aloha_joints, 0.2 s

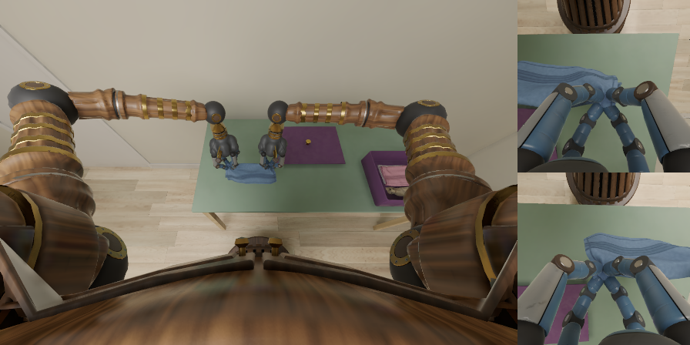R joints 35 76 -106 109 84 -79 29, 530 -53 1054, -21 7 -98, 69 72 -10, 11, tips 0 -17 176, 14 -2 174, -1 14 174, -13 0 174. L joints 43 86 -115 112 90 -69 23, 528 144 1053, -21 -7 -97, -70 71 10, 13, tips 0 19 176, 15 2 174, -1 -14 174, -11 0 172. Torso joints 561. Base. Head 0 62. Camera 103 2 1786, 46 0 -89, 0 -100 0
[0.746, 1.503, -2.006, 1.959, 1.569, -1.204, 0.402, 0.06, 0.000, 0.019, 0.176, 0.015, 0.002, 0.174, -0.001, -0.014, 0.174, -0.011, 0.000, 0.172, 0.615, 1.331, -1.856, 1.898, 1.468, -1.371, 0.506, 0.06, 0.000, -0.017, 0.176, 0.014, -0.002, 0.174, -0.001, 0.014, 0.174, -0.013, 0.000, 0.174, 0.561, 0.000, 0.000, 0.000, 0.000, 1.083]

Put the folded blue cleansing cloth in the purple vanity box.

[0.673, 1.495, -1.984, 1.943, 1.588, -1.206, 0.454, 0.00, 0.000, 0.005, 0.168, -0.003, 0.000, 0.163, 0.000, 0.004, 0.162, 0.004, 0.000, 0.162, 0.698, 1.346, -1.865, 1.929, 1.489, -1.386, 0.449, 0.00, 0.000, -0.004, 0.168, -0.004, 0.000, 0.163, 0.000, -0.004, 0.163, 0.005, 0.000, 0.163, 0.561, 0.000, 0.000, 0.000, 0.002, 1.083]
